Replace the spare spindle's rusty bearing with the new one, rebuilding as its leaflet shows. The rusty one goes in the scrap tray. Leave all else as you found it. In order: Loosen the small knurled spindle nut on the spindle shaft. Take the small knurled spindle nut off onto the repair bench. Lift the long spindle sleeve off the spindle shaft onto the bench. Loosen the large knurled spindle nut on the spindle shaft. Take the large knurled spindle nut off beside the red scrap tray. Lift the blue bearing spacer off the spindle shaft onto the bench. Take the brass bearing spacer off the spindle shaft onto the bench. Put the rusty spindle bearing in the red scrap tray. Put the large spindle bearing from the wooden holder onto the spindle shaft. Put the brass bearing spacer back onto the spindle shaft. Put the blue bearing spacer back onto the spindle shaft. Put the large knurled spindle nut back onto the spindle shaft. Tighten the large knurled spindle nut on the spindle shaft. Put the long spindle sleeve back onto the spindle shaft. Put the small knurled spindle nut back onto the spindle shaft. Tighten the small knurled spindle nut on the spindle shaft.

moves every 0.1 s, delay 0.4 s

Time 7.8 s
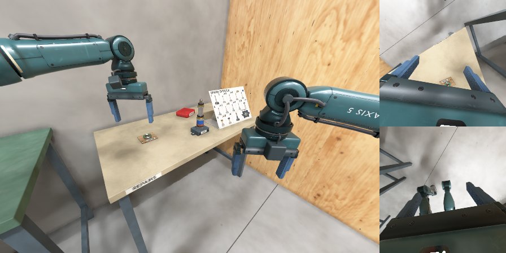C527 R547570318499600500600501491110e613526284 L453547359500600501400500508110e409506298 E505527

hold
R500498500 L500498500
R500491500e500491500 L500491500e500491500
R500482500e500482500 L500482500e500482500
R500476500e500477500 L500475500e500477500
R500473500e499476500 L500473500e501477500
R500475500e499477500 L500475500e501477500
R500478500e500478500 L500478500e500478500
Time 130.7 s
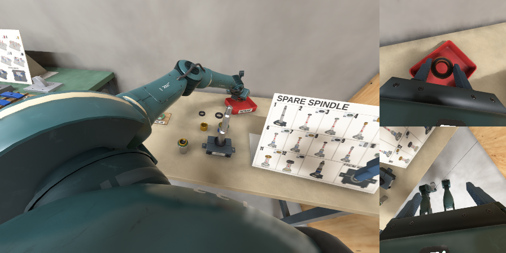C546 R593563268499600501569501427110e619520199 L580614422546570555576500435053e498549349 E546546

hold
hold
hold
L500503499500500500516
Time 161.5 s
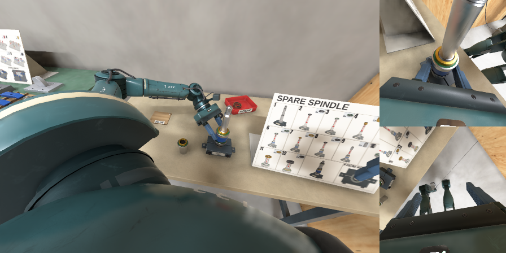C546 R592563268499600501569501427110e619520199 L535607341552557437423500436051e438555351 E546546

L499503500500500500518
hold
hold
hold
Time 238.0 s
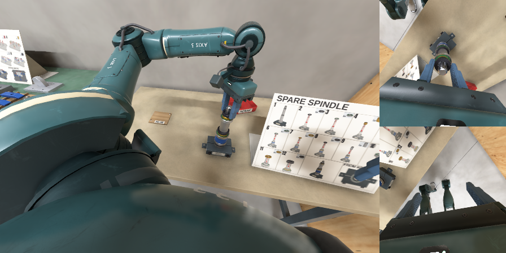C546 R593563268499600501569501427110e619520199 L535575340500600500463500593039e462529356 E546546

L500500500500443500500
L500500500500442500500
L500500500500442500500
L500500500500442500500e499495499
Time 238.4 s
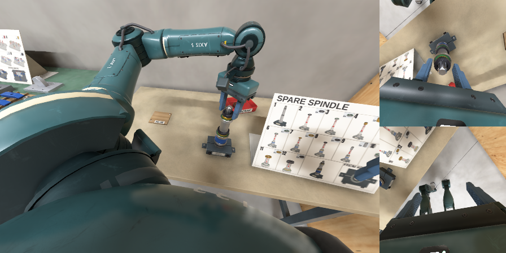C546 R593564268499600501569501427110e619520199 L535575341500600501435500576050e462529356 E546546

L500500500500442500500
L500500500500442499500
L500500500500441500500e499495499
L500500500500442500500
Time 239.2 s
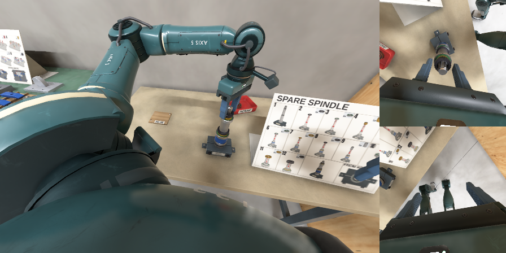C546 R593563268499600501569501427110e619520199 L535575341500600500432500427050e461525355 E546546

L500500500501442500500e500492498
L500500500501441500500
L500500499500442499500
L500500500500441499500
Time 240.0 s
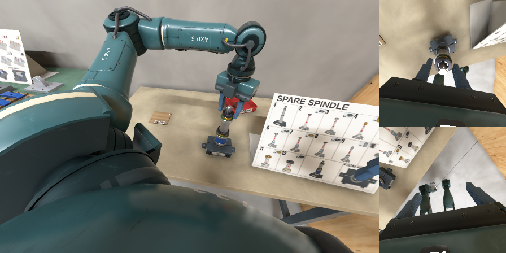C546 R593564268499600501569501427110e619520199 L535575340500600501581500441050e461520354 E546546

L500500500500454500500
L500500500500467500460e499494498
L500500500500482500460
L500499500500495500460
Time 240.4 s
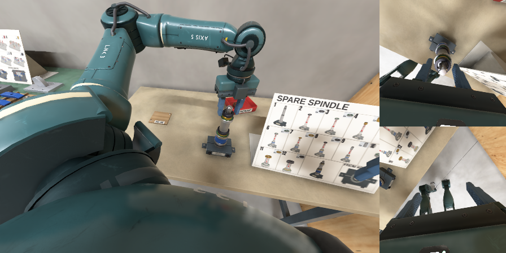C546 R592564268499600501569501427110e619520199 L535575341500600501598500522050e461518354 E546546

L500500500500510500461
L500500500500524500500
L500500500500539500500
L500500500500551500500
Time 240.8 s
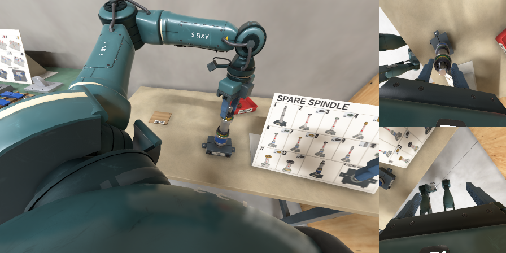C546 R593563268499600501569501427110e619520199 L535575341500600501574499567040e461516353 E546546

L500500500500557500500e500506502
L500500500500559500500
L500500500500559500500
L500500500500559501500e501503501
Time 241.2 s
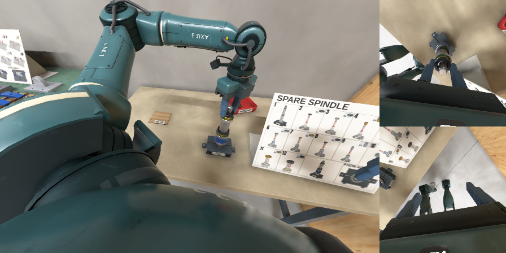C546 R593563268499600501569501427110e619520199 L535575341500600501591500540038e461518354 E546546

L500500500500559501500
L499500500500559501500
L499500500500559500500
L499500500500559500500e499504501
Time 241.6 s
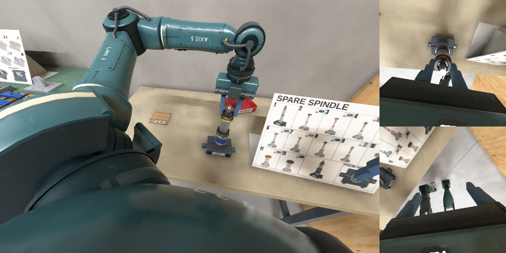C546 R592564268499600501569501427110e619520199 L535575341500600501591500459038e461521354 E546546

L499500500501559501500
L499500500501559501500
L499500500500559500500e499504501
L499500501500559500500
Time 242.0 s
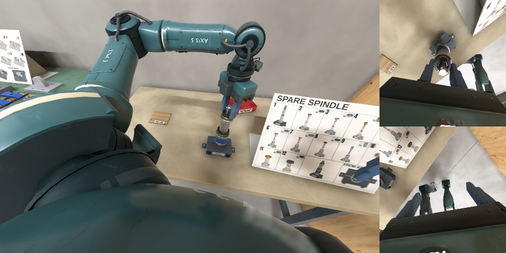C546 R592564268499600501569501427110e619520199 L535575340500600500530500405038e461523355 E546546

L499500501500558500500
L499500501501558501500e501504501
L499500501501558500500
L500500501500559500500
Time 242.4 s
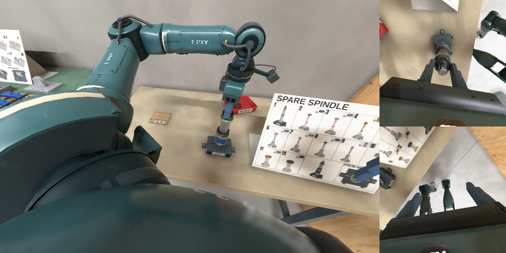C546 R592564268499600501569501427110e619520199 L535575340500600500447500415038e461525355 E546546

L500500501500559500500e501502500
L500500501501558500500
L500500501501559500500
L500500501500556500500
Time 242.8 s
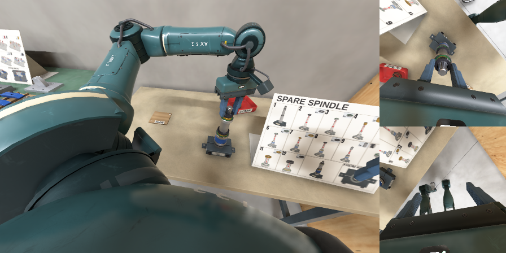C546 R592564268499600501569501427110e619520199 L535575340500600501401500483038e462527356 E546546

L500500501500546500500e501500500
L500500501501533500500
L500500501501518500500
hold
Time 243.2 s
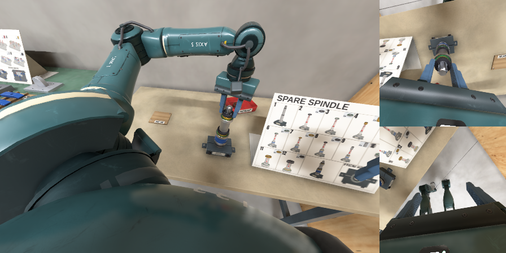C546 R593563268499600501569501427110e619520199 L535575340500600501422500563038e462528356 E546546

hold
hold
L500500501500499500512
L500500501500497500500
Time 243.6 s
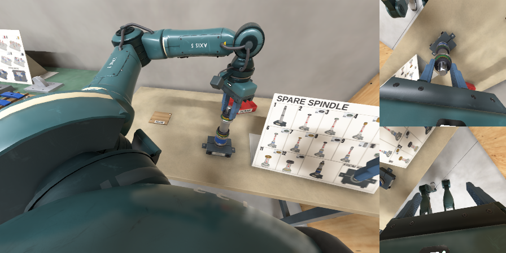C546 R592564268499600501569501427110e619520199 L535575340500600500462500593038e462529356 E546546

L500500500500488500500
L500500499501477501500
L500500499500462500500
L500500500500449500500
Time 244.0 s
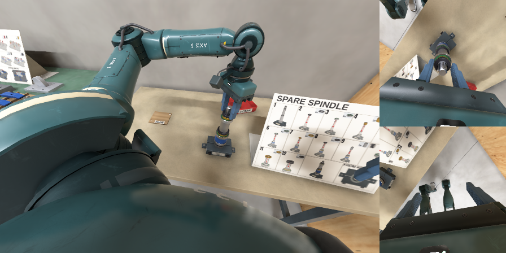C546 R592564268499600501569501427110e619520199 L535575341501600500463500593046e462529356 E546546

L500500500500442500500e499494499
L500500500500441500500
L500500500500442499500
L500500500500441499500
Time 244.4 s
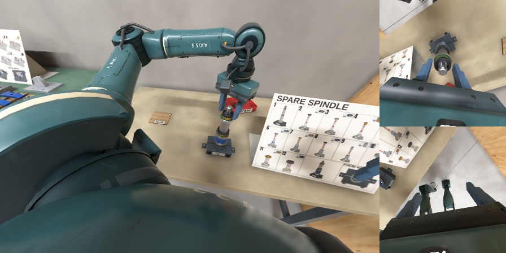C546 R592564268499600501569501427110e619520199 L535575340500600501428500570050e462528356 E546546

L500500500500441500500e500494499
L500500500500442500500
L500500500500442500500
L500500500500441499500
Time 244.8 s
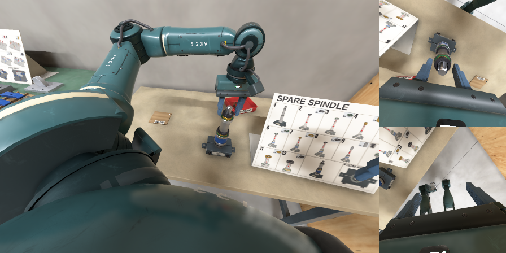C546 R593563268499600501569501427110e619520199 L535575340500600501400500492050e462527356 E546546

L500500500500441499500e499493498
L500500500500442500500
L500499500500442500500
L500500500500442500500
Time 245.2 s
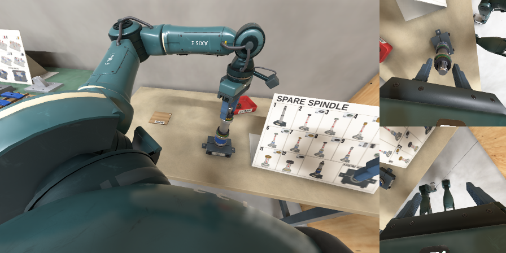C546 R592564268499600501569501427110e619520199 L535575341500600501440501420050e462525356 E546546

L500500500500441499500
L501500500500441499500e500493498
L500500500500442500500
L500500500500441500500
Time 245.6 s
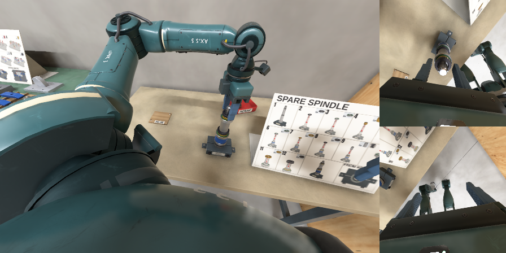C546 R593563268499600501569501427110e619520199 L535575341500600501520501402050e461523355 E546546

L500500500500441500500
L500500500500441500500e500493498
L500500500500442500500
L500500500500444500500
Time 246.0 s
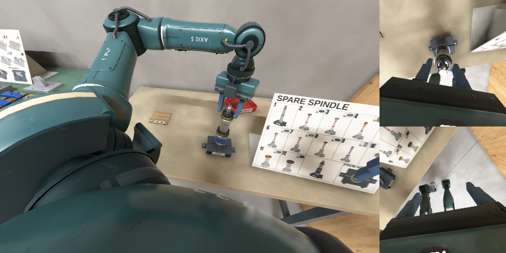C546 R592563268499600501569501427110e619520199 L535575341500600501587500450050e461521354 E546546

L500500500500454499500
L500500500500467499460
L500500500500482500460
L500500500500495501460
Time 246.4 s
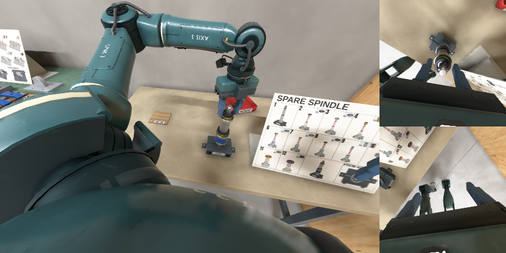C546 R592563268499600501569501427110e619520199 L535575341500600501595500532050e461518354 E546546

L500500500500510500500e501497499
L500500500500523500500
L500500500500539500460
L500500500500551500460
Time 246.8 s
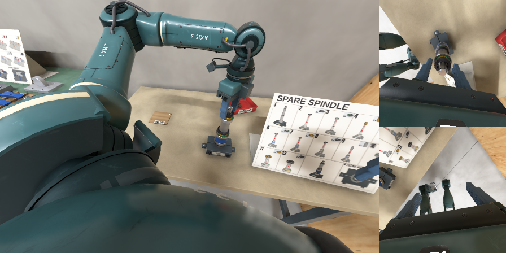C546 R593563268499600501569501427110e619520199 L535575341500600501574499567050e461518354 E546546

L500500500500558500500
L500500500500558501500e501503501
L500500500500559501500
L500500500500559501500
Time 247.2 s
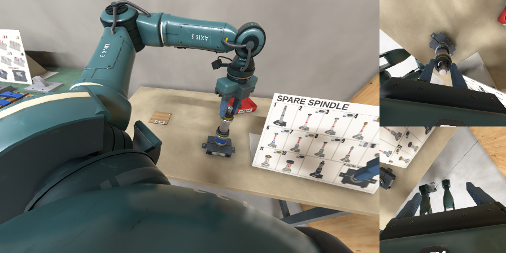C546 R592563268499600501569501427110e619520199 L535575341500600501595499531039e461518354 E546546

L500500500500559501500
L500500500500559501500e501503501
L500500500501559500500
L500500500501559500500
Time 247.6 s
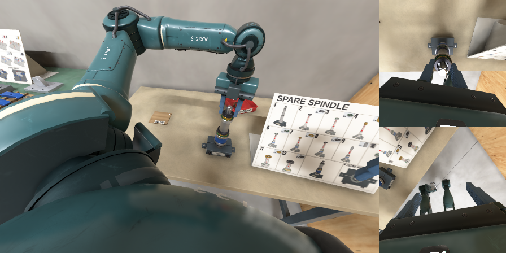C546 R593563268499600501569501427110e619520199 L535575340500600501587500450039e461520354 E546546

L500500500501559500500
L500500500501559500500e501504501
L500500500501559500500
L500500501501558500500
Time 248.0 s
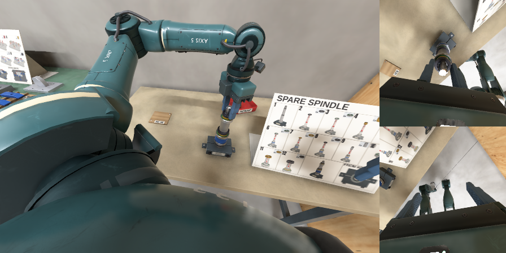C546 R593563268499600501569501427110e619520199 L535575340500600500519500402039e461522355 E546546

L500500501501559500500e500501500
L500500501501559500500
L500500500501558500500
L500500500500558500500
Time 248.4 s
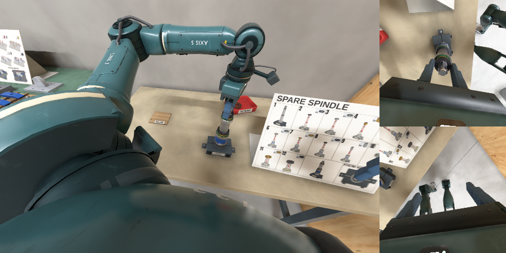C546 R592564268499600501569501427110e619520199 L535575340500600500439500421039e461525355 E546546

L500500500500559500500
L500500501500559500500e501501500
L500500501500558500500
L500500501500556500500
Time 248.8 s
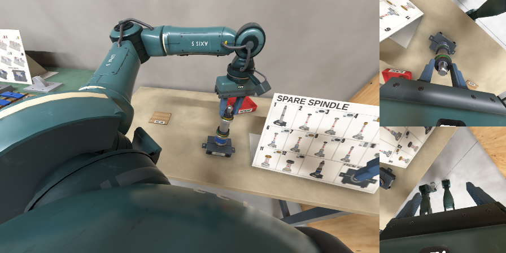C546 R593563268499600501569501427110e619520199 L535575340500600501400500493039e462526356 E546546

L500500501500546500500
L500500500500533500500
L500500500500518500500
L500500500500507500500
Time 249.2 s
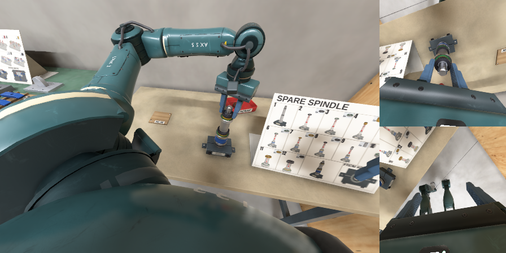C546 R593563268499600501569501427110e619520199 L535575340500600501429500571039e462528356 E546546

hold
hold
L499500500500504500500
L499500500500508500500
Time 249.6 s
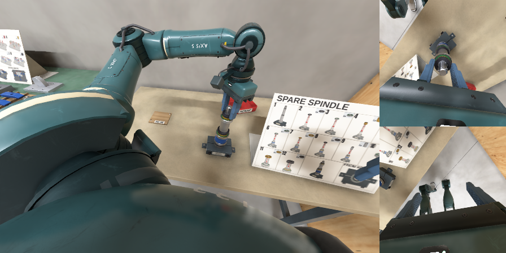C546 R592563268499600501569501427110e619520199 L535575340500600500462500592039e462529356 E546546

L500500500500509500500
L500500501500509500500
hold
hold
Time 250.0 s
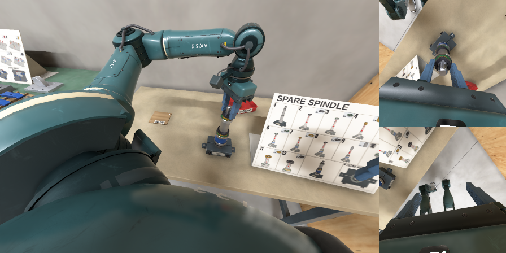C546 R592563268499600501569501427110e619520199 L535575340500600500466500594039e462529356 E546546

hold
L500500500501501500515
hold
hold
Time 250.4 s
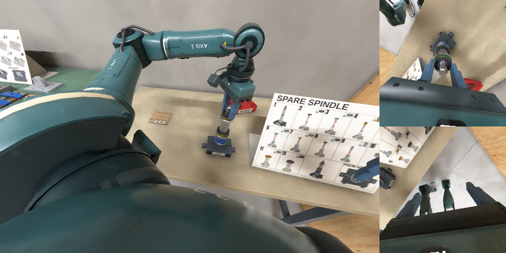C546 R592563268499600501569501427110e619520199 L535575340500600500474500597038e462530356 E546546

hold
hold
hold
L499496501500500500527
L496490501
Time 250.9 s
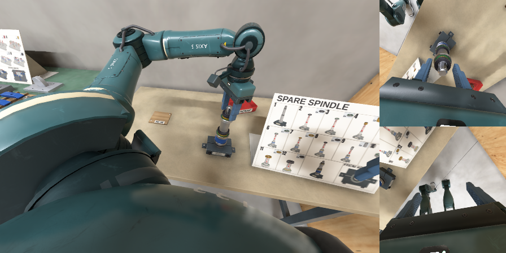C546 R593563268499600501569501427110e619520199 L535575340500600501475499597053e462530356 E546546

L488482503
L475475506e477490496
L464473509
L457475510
L455479510
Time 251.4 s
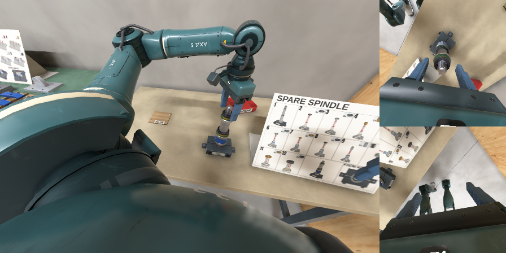C546 R592563268499600501569501427110e619520199 L535574341500600501475499597071e461529356 E546546

L455483511
L461487509
L472491507
L484495504
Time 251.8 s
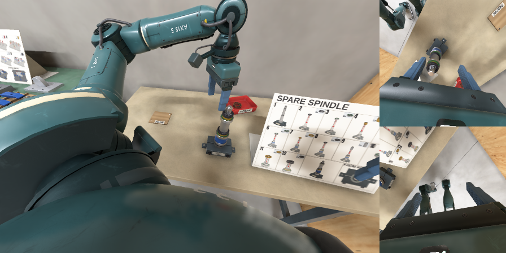C546 R593563268499600501569501427110e619520199 L521563344501600501475499597080e448527354 E546546

hold
hold
L500500500
hold
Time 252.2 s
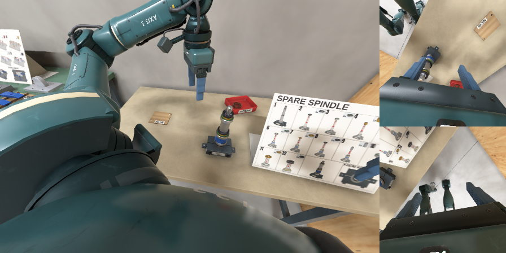C546 R593563268499600501569501427110e619520199 L505557348501600501475499597080e435529350 E546546

hold
hold
hold
hold
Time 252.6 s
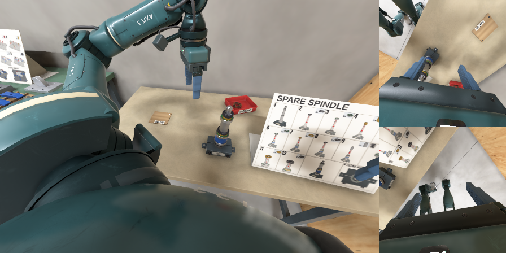C546 R593563268499600501569501427110e619520199 L504557348500600501475499597080e433530350 E546546

hold
hold
hold
hold
